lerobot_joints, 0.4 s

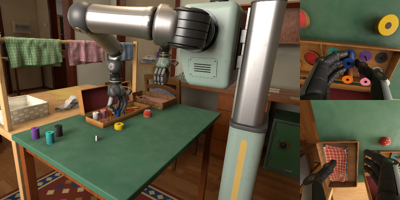R joints 125 56 -122 132 -76 13 73, 401 -269 170, -1 1 -100, 1 100 1, 69, tips 0 -44 145, 23 43 146, 0 43 147, -23 43 146. L joints 97 18 -114 100 -64 4 76, 496 49 47, 0 -6 -100, 9 99 -6, 23, tips 0 18 144, 23 -14 145, 0 -22 147, -23 -15 145. Torso joints 714. Base. Camera -148 809 389, 49 -83 -27, -85 -52 4
{"right_j1.pos": 124.5, "right_j2.pos": 56.2, "right_j3.pos": -121.9, "right_j4.pos": 132.1, "right_j5.pos": -75.7, "right_j6.pos": 12.5, "right_j7.pos": 72.6, "right_grip.pos": 55, "right_thumb_x.pos": 0.0, "right_thumb_y.pos": -44.1, "right_thumb_z.pos": 144.8, "right_index_x.pos": 23.0, "right_index_y.pos": 42.6, "right_index_z.pos": 146.3, "right_middle_x.pos": 0.0, "right_middle_y.pos": 42.6, "right_middle_z.pos": 146.6, "right_ring_x.pos": -23.0, "right_ring_y.pos": 42.6, "right_ring_z.pos": 146.4, "left_j1.pos": 97.4, "left_j2.pos": 18.1, "left_j3.pos": -113.8, "left_j4.pos": 99.6, "left_j5.pos": -64.3, "left_j6.pos": 3.8, "left_j7.pos": 76.0, "left_grip.pos": 18, "left_thumb_x.pos": 0.0, "left_thumb_y.pos": 18.4, "left_thumb_z.pos": 143.7, "left_index_x.pos": 23.0, "left_index_y.pos": -14.3, "left_index_z.pos": 144.9, "left_middle_x.pos": 0.0, "left_middle_y.pos": -22.4, "left_middle_z.pos": 146.7, "left_ring_x.pos": -23.0, "left_ring_y.pos": -15.5, "left_ring_z.pos": 144.7, "t1.pos": 714.0, "forward.pos": 0.0, "left.pos": 0.0, "turn_left.pos": 0.0}

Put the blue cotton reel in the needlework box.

{"right_j1.pos": 124.5, "right_j2.pos": 56.2, "right_j3.pos": -121.9, "right_j4.pos": 132.1, "right_j5.pos": -75.7, "right_j6.pos": 12.5, "right_j7.pos": 72.6, "right_grip.pos": 55, "right_thumb_x.pos": 0.0, "right_thumb_y.pos": -44.4, "right_thumb_z.pos": 144.8, "right_index_x.pos": 23.0, "right_index_y.pos": 42.7, "right_index_z.pos": 146.4, "right_middle_x.pos": 0.0, "right_middle_y.pos": 42.7, "right_middle_z.pos": 146.6, "right_ring_x.pos": -23.0, "right_ring_y.pos": 42.7, "right_ring_z.pos": 146.4, "left_j1.pos": 97.4, "left_j2.pos": 18.1, "left_j3.pos": -113.8, "left_j4.pos": 99.6, "left_j5.pos": -64.3, "left_j6.pos": 3.8, "left_j7.pos": 76.0, "left_grip.pos": 22, "left_thumb_x.pos": 0.0, "left_thumb_y.pos": 20.3, "left_thumb_z.pos": 144.0, "left_index_x.pos": 23.0, "left_index_y.pos": -16.4, "left_index_z.pos": 144.9, "left_middle_x.pos": 0.0, "left_middle_y.pos": -25.0, "left_middle_z.pos": 147.0, "left_ring_x.pos": -23.0, "left_ring_y.pos": -17.5, "left_ring_z.pos": 144.7, "t1.pos": 713.9, "forward.pos": 0.0, "left.pos": 0.0, "turn_left.pos": 0.0}
